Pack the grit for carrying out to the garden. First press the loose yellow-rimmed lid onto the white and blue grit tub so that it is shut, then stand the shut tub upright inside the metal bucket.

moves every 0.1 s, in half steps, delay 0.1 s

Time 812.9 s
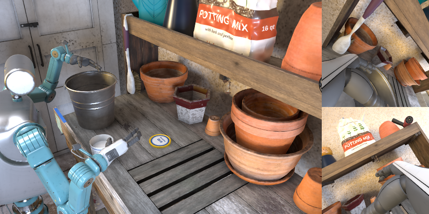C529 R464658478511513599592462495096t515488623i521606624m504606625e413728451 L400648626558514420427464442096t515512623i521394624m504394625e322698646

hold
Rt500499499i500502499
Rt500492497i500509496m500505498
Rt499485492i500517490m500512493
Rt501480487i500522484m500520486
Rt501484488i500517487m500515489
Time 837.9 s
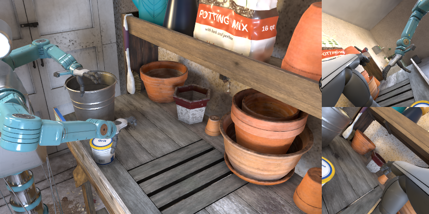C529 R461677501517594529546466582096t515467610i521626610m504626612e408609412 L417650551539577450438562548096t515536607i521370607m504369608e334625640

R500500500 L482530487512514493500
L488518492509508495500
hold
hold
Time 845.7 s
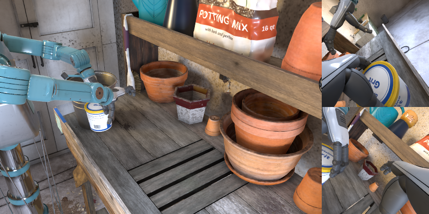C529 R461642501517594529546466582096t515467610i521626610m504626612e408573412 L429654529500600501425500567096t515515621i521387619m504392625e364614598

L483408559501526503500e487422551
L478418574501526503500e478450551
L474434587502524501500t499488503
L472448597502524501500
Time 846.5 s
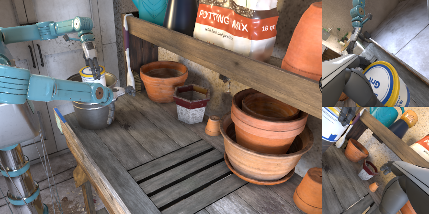C529 R461642501517594529546466582096t515467610i521626610m504626612e408573412 L419628564500600502452498588096t515516621i521387619m504392625e353596621

L468496609501520503500e454500540
L468498609501520503500e460504532
L469500607502520501500e465502528
L470500605504522502500e467498522
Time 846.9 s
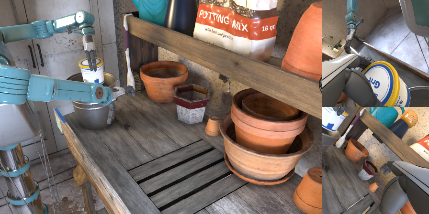C529 R461642501517594529546466582096t515467610i521626610m504626612e408573412 L412628587499600502466497594096t515516621i521387619m504392625e343597630

L470498601504520502500e476494518
L472498593502518501500e480492515
L478498574502514501500
L485498555502512501500
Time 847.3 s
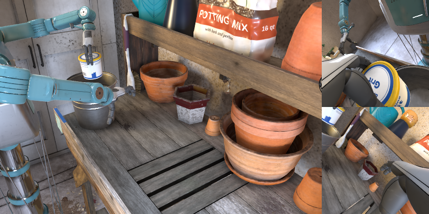C529 R461642501517594529546466582096t515467610i521626610m504626612e408573412 L406628608500600503479497598096t515516621i521387619m504392625e337597634

L492498527
hold
hold
hold
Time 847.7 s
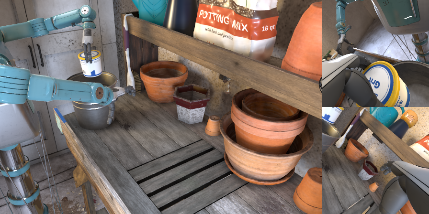C529 R461642501517594529546466582096t515467610i521626610m504626612e408573412 L405628613500600504483496599096t515516621i521387619m504392625e337596635

L503516499
L505538498
L505564498
L504580500
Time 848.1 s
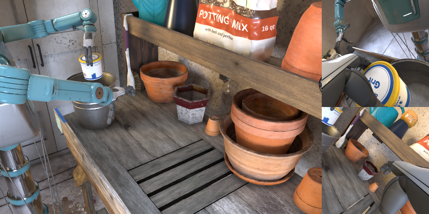C529 R461642501517594529546466582096t515467610i521626610m504626612e408573412 L405634613500600504483496598096t515516621i521387619m504392625e337598634

L503592499
L501598498e496542494
L501602498t500487503i498512504m501513502e497540492
L500602500e501542489
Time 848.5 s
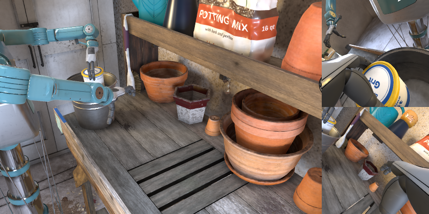C529 R461642501517594529546466582096t515467610i521626610m504626612e408573412 L406654613499600504483496598096t515516621i521387619m504392625e336607633

L500602500e501544485
L500600500e505544480
L498600499e510542478
L498600499
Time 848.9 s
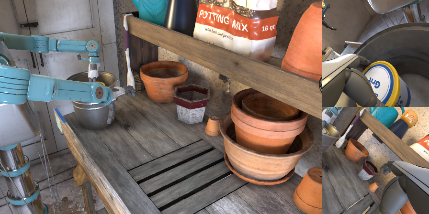C529 R461642501517594529546466582096t515467610i521626610m504626612e408573412 L406677613499600504483496599096t516516621i520388619m504393625e336617630

L500592500
L500582500
L500562500t497487503i500511504
L500544500
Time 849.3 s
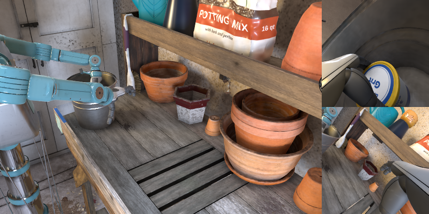C529 R461642501517594529546466582096t515467610i521626610m504626612e408573412 L406696613499600504483496598096t516516621i520388619m504393625e340625623

L500528500
L500516500
L500510500
L500510500502500501500
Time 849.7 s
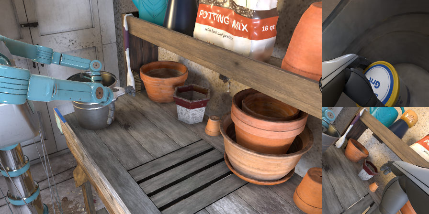C529 R461642501517594529546466582096t515467610i521626610m504626612e408573412 L406702613500600504483496598096t515516621i521387619m504393625e342628619

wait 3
Lt499493502i500506502m500506501
Lt501500500i500500501m500500501
L496506498t500501500i500499500m500499500
L496504498t500501499i500499499m500499499
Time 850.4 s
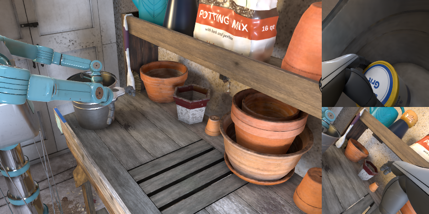C529 R461642501517594529546466582096t515467610i521626610m504626612e408573412 L406702613500600504483496598096t515517620i521386619m504392625e343628618

L498502499t500501499i500500499m500499499
L498496499t500502498i500498498m500497498
L499482497t498503498i500497497m500496498
L500466500t498503498i500498498
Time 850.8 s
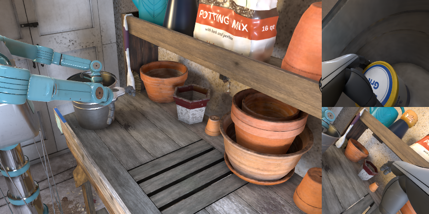C529 R461642501517594529546466582096t515467610i521626610m504626612e408573412 L406702613499600504483495598096t515520619i521384617m504390624e342628619

L499446502t500502499i500501501m500498499
L500426500t502501500m500496497e481468535
L500410500i500502502e482460538
L500402500497500501500t501500500e485458533
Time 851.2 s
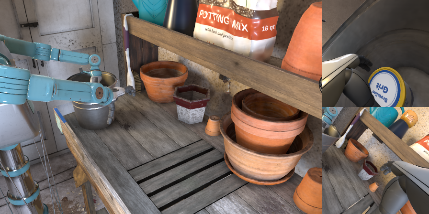C529 R461642501517594529546466582096t515467610i521626610m504626612e408573412 L406691613499600505483495598096t514523617i521383617m504386622e339624625

L499398502494500499500m500499499
R500500500 L501398503489500499500
L498400504481500498500
L498400504475500497500
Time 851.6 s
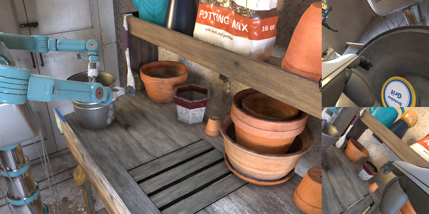C529 R461642501517594529546466582096t515467610i521626610m504626612e408573412 L406669613500600501483499599096t515522617i521384618m504383619e336616631

L499398506473500496500
L499400511473500496500e503466508
L498410519473500496500
L496424527478500496500
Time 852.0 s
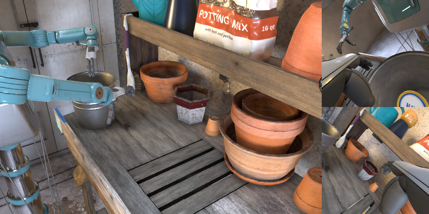C529 R461642501517594529546466582096t515467610i521626610m504626612e408573412 L406648614503598482483518597096t515522617i521384618m504383619e335609633

L494446532484500497500
L494466532491500500500
L497484521496500500500
hold
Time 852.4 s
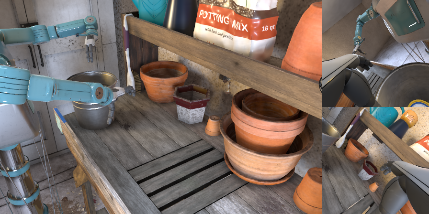C529 R461642501517594529546466582096t515467610i521626610m504626612e408573412 L404635620505595470484531594096t515522617i521384618m504383619e337605633

hold
hold
hold
hold
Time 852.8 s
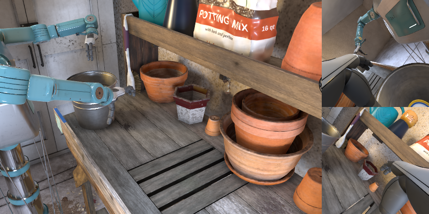C529 R461642501517594529546466582096t515467610i521626610m504626612e408573412 L404634620506595469484531594096t515522617i521384618m504383619e337604633

L500500500
hold
hold
hold
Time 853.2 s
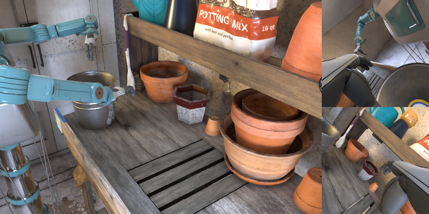C529 R461642501517594529546466582096t515467610i521626610m504626612e408573412 L404634620505595469484531594096t515522617i521384618m504383619e337604633

done
